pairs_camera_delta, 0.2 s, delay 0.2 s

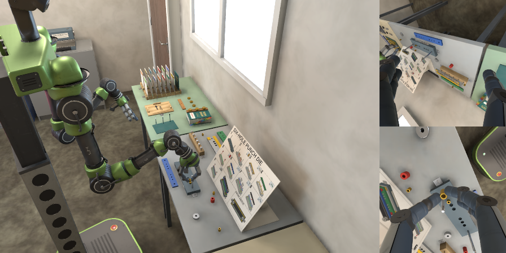R 2 244 1364, 3 82 57, -99 -4 11, 14, tips 0 -11 145, 12 11 145, -12 30 147. L -325 -48 1678, 58 82 0, 0 0 100, 126, tips 0 75 145, 12 -74 147, -12 -74 147. Base. Camera 1935, -2 -82 -57

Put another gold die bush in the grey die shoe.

R: position x=-5 y=-37 z=+70 rotation rx=+0.3 ry=+0.0 rz=+0.6 grip=-14 thumb thumb_x=+0 thumb_y=+4 thumb_z=-1 index index_x=+0 index_y=-5 index_z=-2 middle middle_x=+0 middle_y=+0 middle_z=+0 | L: position x=+0 y=+0 z=+0
